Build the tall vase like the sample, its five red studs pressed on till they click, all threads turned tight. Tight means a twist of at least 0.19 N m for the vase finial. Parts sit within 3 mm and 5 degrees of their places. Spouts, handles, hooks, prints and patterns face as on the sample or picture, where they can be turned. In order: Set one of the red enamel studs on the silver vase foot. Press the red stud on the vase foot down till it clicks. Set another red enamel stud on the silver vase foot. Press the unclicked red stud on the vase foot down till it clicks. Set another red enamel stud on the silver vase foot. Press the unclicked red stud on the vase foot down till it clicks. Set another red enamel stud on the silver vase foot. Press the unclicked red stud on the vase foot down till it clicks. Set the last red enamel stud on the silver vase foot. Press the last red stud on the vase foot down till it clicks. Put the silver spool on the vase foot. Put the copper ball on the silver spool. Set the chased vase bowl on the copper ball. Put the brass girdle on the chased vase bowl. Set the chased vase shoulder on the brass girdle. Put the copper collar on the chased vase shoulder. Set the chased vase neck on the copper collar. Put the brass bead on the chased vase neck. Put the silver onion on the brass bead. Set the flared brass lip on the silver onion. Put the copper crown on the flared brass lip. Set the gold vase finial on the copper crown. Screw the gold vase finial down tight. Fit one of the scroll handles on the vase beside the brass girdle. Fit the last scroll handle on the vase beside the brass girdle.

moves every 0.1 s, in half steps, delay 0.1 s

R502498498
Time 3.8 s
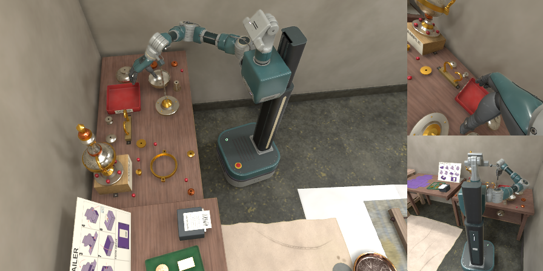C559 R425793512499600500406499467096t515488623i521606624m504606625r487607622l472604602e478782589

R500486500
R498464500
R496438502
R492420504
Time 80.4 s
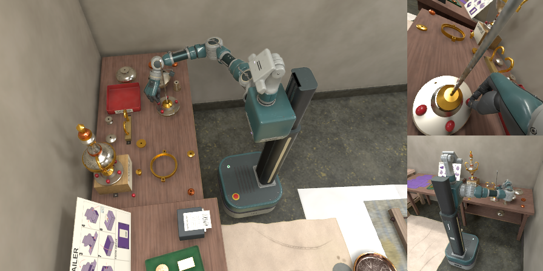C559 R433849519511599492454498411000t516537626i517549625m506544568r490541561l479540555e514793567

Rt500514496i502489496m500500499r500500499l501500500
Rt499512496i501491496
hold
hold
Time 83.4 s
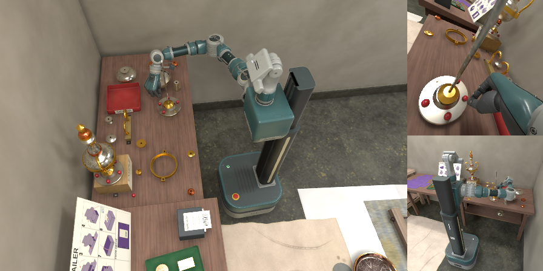C559 R438837525511599495461499408000t520540625i517549625m506544568r490541560l479540555e519788570

R567460578500468504500t495485500i498522502m500500506l500500503
R569460576500468504500t495485500i498520500m500500506r500500502l500500503
R580460559502464508500i499513499m500500502r500500502
R588462533503462510500m500500501r500500502l500500502
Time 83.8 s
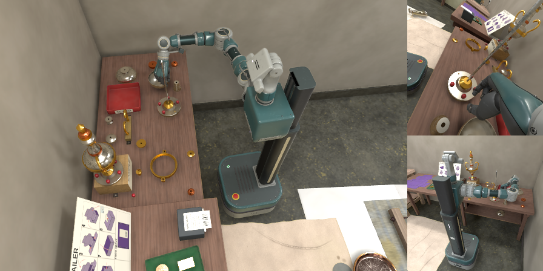C559 R453828541507600498485499401016t515525625i515569626m506544574r490541563l478540558e530781576

R585472485503464512500i500501500r500500502
R572484437503470516500r500500502
R556498406503478516500l500499501
R544504395501486514500r500499501
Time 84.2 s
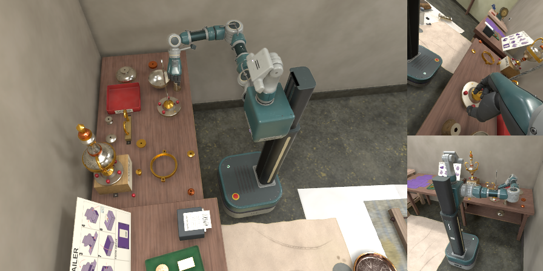C559 R468824532496600501507501400018t515524625i515570626m506544574r490541565l478540559e542773578

R533508392501490512500
R528510392501492512500l501500500
R521512391499494512500
R517512389499496512500
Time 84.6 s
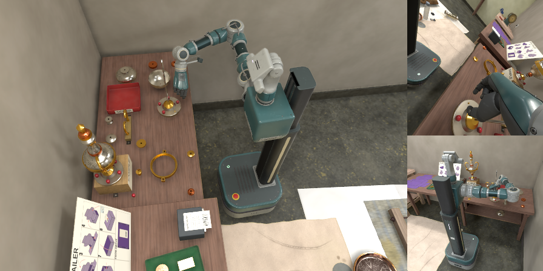C559 R473827509487599501513503401018t514524625i515570626m506544574r490540566l479539560e540775578

R509512387499498512500
R501512388499498510500e433538482
R491512390499500510500
R483510391499504510500
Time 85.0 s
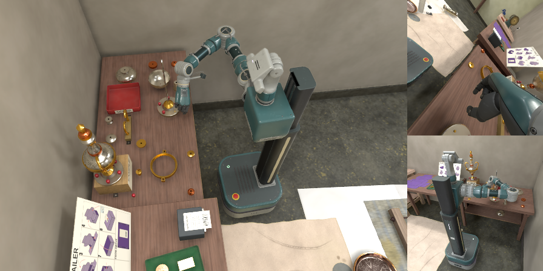C559 R473829488480598501514503401018t514524625i515570626m506544574r490540566l479539560e530781575

R477512391498506508500
R469512394498508508500
R464514396498510506500
R458514400498510504500
